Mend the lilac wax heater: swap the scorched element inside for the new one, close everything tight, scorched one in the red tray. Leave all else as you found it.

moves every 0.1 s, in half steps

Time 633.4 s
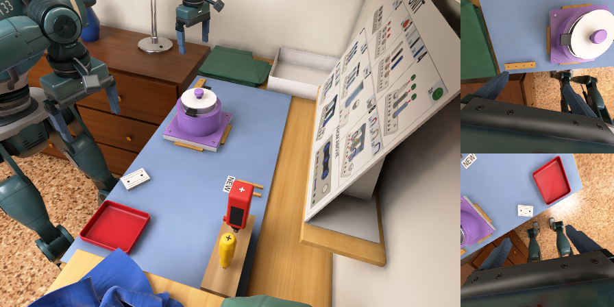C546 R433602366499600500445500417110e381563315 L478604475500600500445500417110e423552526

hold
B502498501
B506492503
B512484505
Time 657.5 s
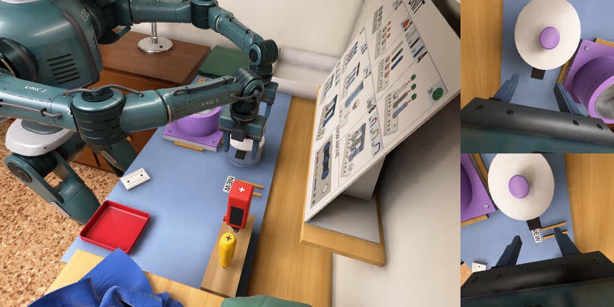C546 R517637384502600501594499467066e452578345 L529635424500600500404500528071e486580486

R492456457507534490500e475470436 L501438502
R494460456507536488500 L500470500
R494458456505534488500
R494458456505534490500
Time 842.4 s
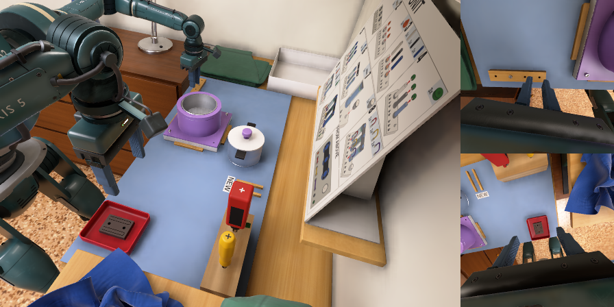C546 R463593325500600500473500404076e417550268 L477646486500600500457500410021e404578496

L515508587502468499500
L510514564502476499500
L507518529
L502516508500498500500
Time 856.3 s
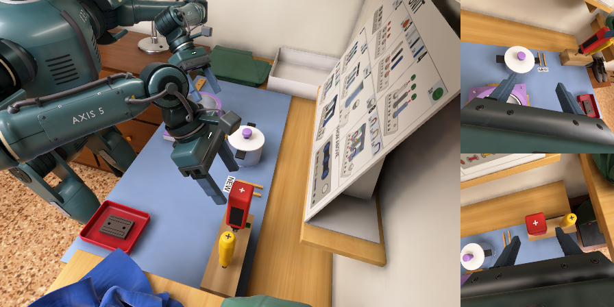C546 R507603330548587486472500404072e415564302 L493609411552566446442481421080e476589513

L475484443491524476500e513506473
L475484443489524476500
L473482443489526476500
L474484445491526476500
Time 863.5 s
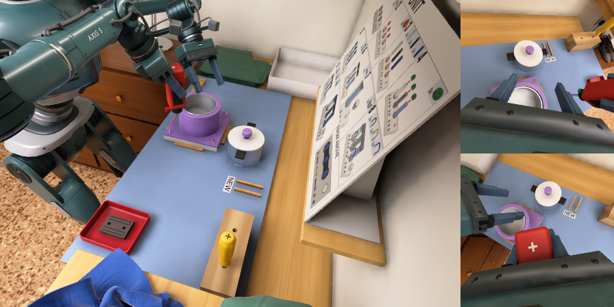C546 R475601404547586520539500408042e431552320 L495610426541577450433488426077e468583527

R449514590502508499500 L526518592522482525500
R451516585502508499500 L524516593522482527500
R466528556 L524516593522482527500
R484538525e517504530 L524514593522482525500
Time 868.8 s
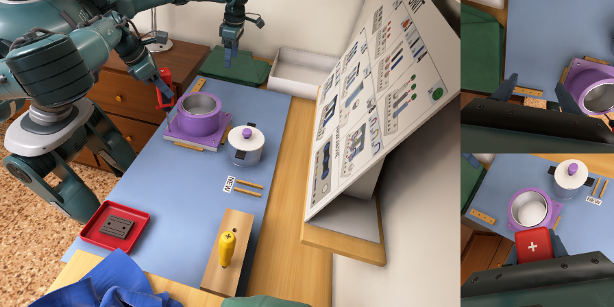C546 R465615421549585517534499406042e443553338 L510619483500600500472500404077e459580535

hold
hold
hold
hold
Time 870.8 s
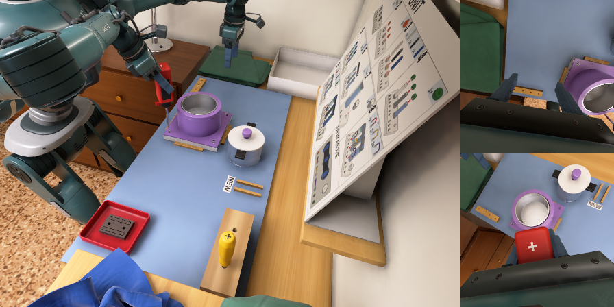C546 R465610422547585521541500409042e441551336 L510619483500600500472500404077e459580535

R494480573500482500500
R497486590500478500500
R501488591500476500500e520498569
R512490584500474500500e518504562
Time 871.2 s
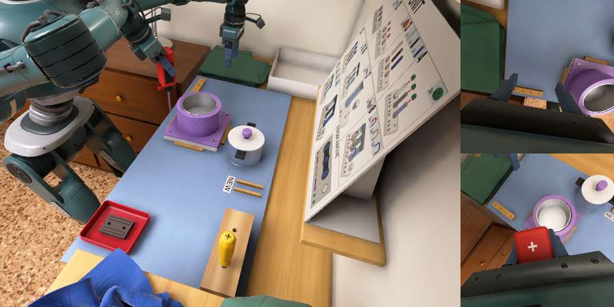C546 R464607437544586527553500415042e445550350 L510619483500600500472500404077e459580535

R524492578502472499500e517514551
R535496573502470499500 L500500500
R540500566501470498500
R533510549499478498500
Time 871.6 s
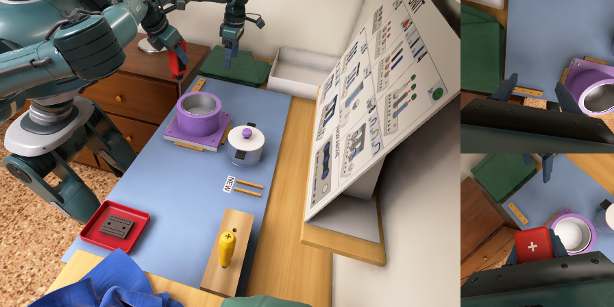C546 R470606454537586536570500428042e449554360 L510619483500600500472500404077e459580535

R524520533500486500500
R513516515500492500500
hold
hold
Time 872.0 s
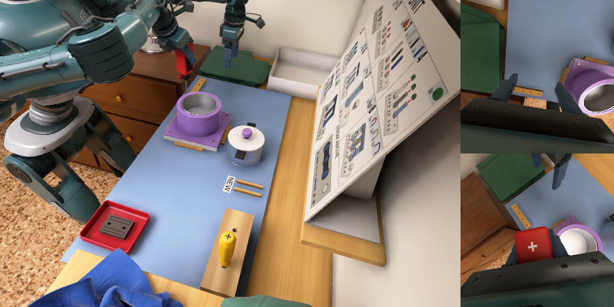C546 R474609460533586539577500436042e451558364 L510619483500600500472500404077e459580535

hold
R498508499
R498518499
R498520499
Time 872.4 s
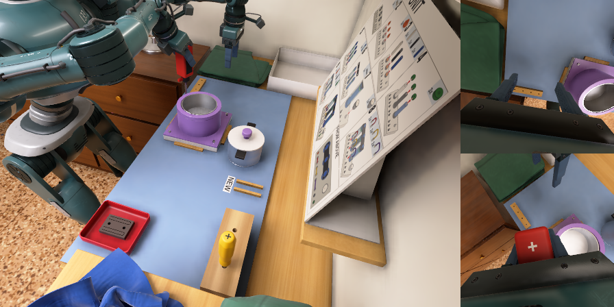C546 R474612460533586539576500435042e451559363 L510619483500600500472500404077e459580536

R498518501
R501518502
R502518501
R502518501
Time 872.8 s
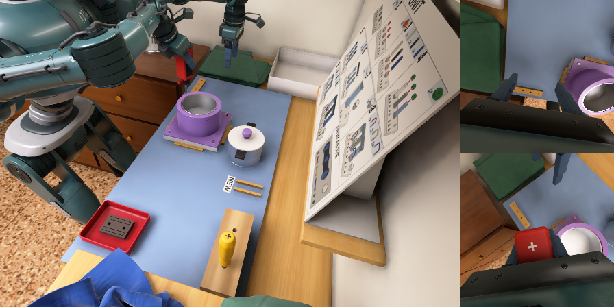C546 R474614460534586539576500435042e451560364 L510619483500600500472500404077e459580536

hold
hold
hold
hold
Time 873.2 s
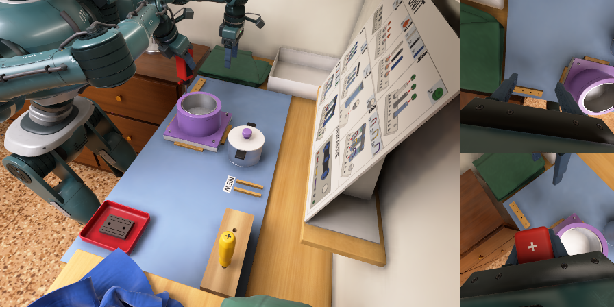C546 R474614460533586539576500436042e451560364 L510619483500600500472500404077e459580536

hold
hold
hold
hold
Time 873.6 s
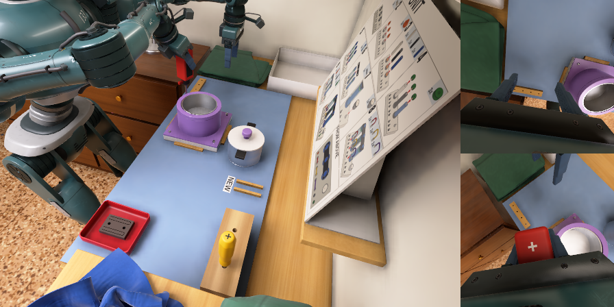C546 R474614460533586539576500436042e451560364 L510619483500600500472500404077e459580536

hold
hold
hold
R502516501
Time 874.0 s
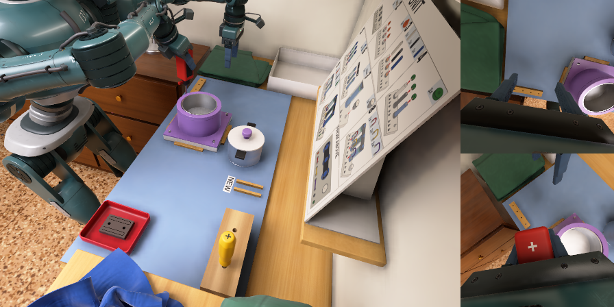C546 R474614460533586539576500436042e451561364 L510619483500600500472500404077e459580536

hold
hold
hold
hold
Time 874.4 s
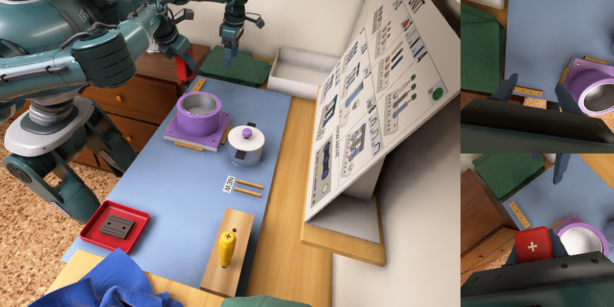C546 R474614460533586539576500436042e451561364 L510619483500600500472500404077e459580536

hold
R501516502
hold
hold
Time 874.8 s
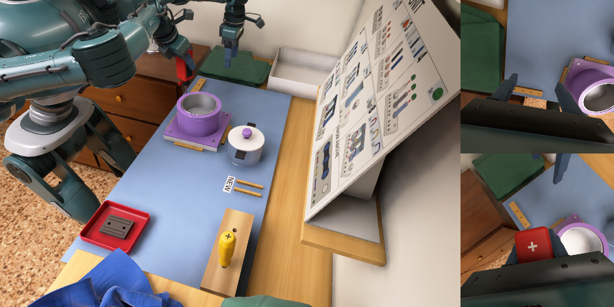C546 R474614460534586539576500435042e451561364 L510619483500600500472500404077e459580536

hold
R501516502
hold
hold
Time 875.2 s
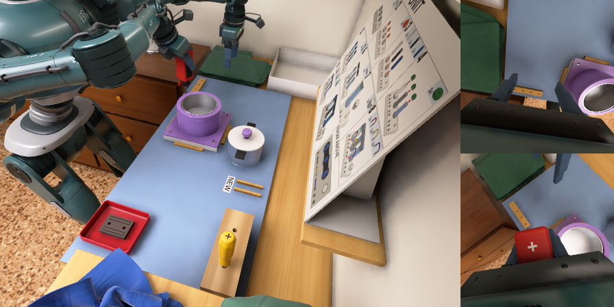C546 R474615460534586539576499436042e451561364 L510619483500600500472500404077e459580536

hold
hold
hold
R502514501
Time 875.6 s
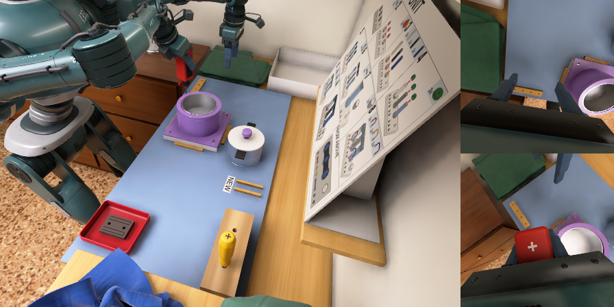C546 R474615460533586539577499436042e451561364 L510619483500600500472500404077e459580536

hold
hold
hold
hold
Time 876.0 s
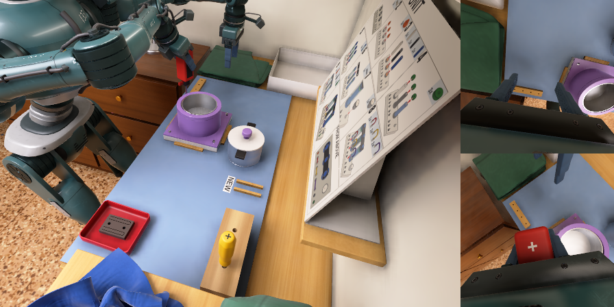C546 R474615460533586540577500437042e452561364 L510619483500600500472500404077e459580536

R500514500
hold
hold
hold
R500506500
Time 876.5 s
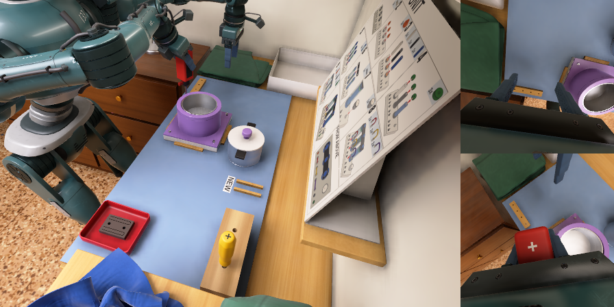C546 R474615460533586540577499436042e451561364 L510619483500600500472500404077e459580536

R499498498
R499494498501496502500
R498488499501488502500
R498472499500488500500e496488493
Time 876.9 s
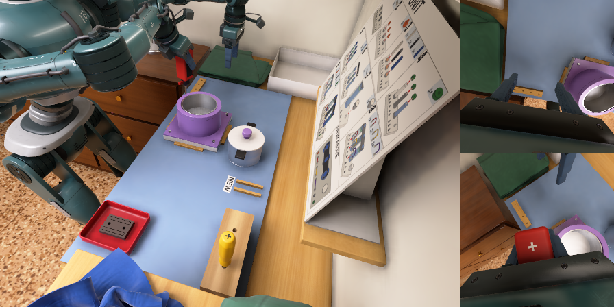C546 R474614460531586541580500440042e452562363 L510619483500600500472500404077e459580536

R504460501500494500500
R543466504
R583476505
R601484498502500499500
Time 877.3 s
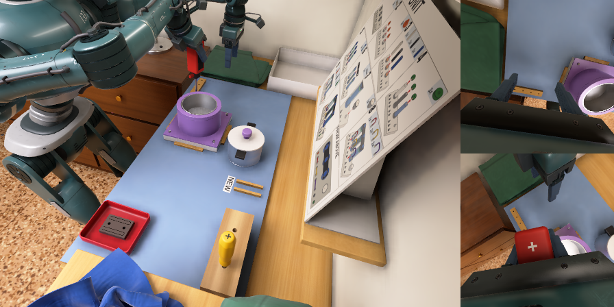C546 R483607461530586542581500442042e451561364 L510619483500600500472500404077e459580535

R600488486501498498500
R594492467501494498500e506520498
R586498452499492498500e503518489
R569510451499492498500e504524486
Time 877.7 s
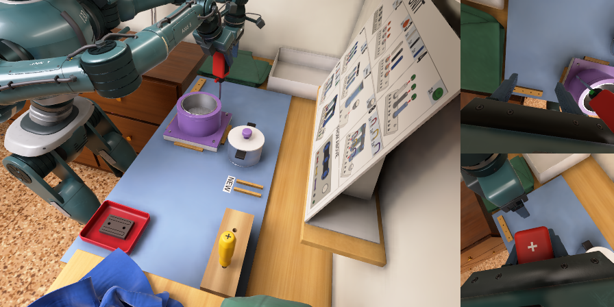C546 R503606455529585544584500445042e453566365 L510619483500600500472500404077e459580535

R550520463500494500500e503524489
R526516480
hold
hold
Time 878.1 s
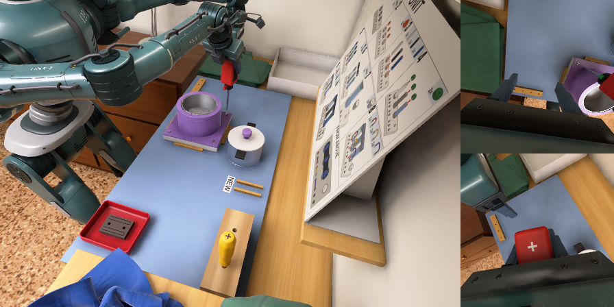C546 R510609450527585545585500448042e453569363 L510619483500600500472500404077e459580535

hold
R499508502
R499518504
R499520502
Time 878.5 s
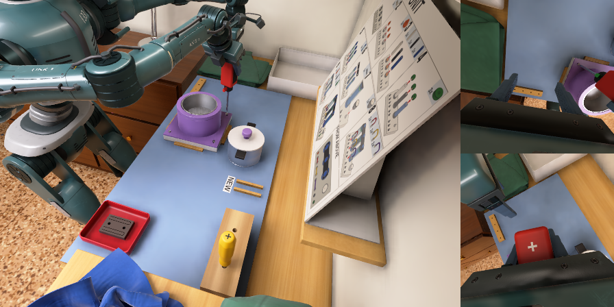C546 R510612450527585545585500447042e453570364 L510619483500600500472500404077e459580535

R498516501
R501518502
R503518503
R501518504
